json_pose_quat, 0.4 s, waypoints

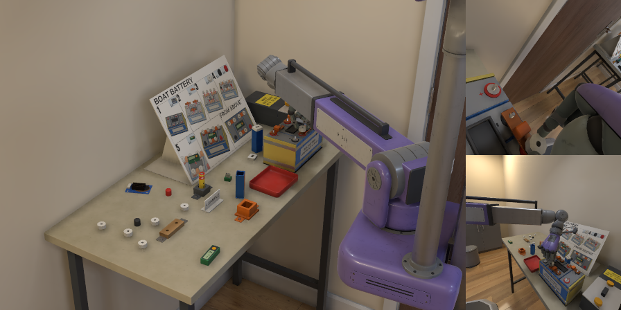R 484 -476 136, 1 -1 -100, -95 -30 -1, 3, tips 14 31 122, 15 64 123, 7 32 70, -8 29 65, -16 31 57. Base. Camera -220 1504 1245, 37 -78 -50, -90 -44 0
{"arm": {"position": [0.484, -0.476, 0.136], "rotation": [0.001, -0.807, 0.591, -0.008], "gripper": 0.003, "thumb": [0.014, 0.031, 0.122], "index": [0.015, 0.064, 0.123], "middle": [0.007, 0.032, 0.070], "ring": [-0.008, 0.029, 0.065], "little": [-0.016, 0.031, 0.057]}, "base": [0.000, 0.000, 0.000]}

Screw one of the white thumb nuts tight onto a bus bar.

{"arm": {"position": [0.485, -0.477, 0.138], "rotation": [0.000, -0.755, 0.656, 0.003], "gripper": 0.004, "thumb": [0.014, 0.030, 0.122], "index": [0.015, 0.065, 0.123], "little": [-0.016, 0.031, 0.058]}}
